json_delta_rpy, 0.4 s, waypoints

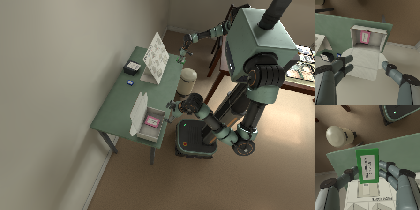R 315 -478 923, 8 -11 -99, 36 93 -8, 43, tips 0 -28 145, 12 31 146, -12 32 146. L 427 251 1138, 42 -21 -88, 15 97 -16, 66, tips 0 42 146, 12 -41 147, -12 -41 146. Base. Camera 487 688 1906, 1 -54 -84, -100 -9 5

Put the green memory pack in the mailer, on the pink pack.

{"right": {"position": {"x": -1.3, "y": -1.6, "z": -0.9}, "rotation": {"roll": 0.1, "pitch": -0.1, "yaw": 0.0}, "grip": 0.22, "thumb": {"thumb_x": 0.0, "thumb_y": 10.1, "thumb_z": -3.1}, "index": {"index_x": 0.0, "index_y": -9.6, "index_z": -1.8}, "middle": {"middle_x": 0.0, "middle_y": -8.5, "middle_z": -1.6}}, "left": {"position": {"x": -1.5, "y": -2.7, "z": 1.1}, "rotation": {"roll": 0.1, "pitch": -0.1, "yaw": 0.0}, "grip": 0.53, "thumb": {"thumb_x": 0.0, "thumb_y": 0.1, "thumb_z": 0.0}, "index": {"index_x": 0.0, "index_y": -1.0, "index_z": -0.1}, "middle": {"middle_x": 0.0, "middle_y": 0.1, "middle_z": 0.1}}, "base": {"forward": 4.0, "left": 13.6, "turn_left": 0.4}}
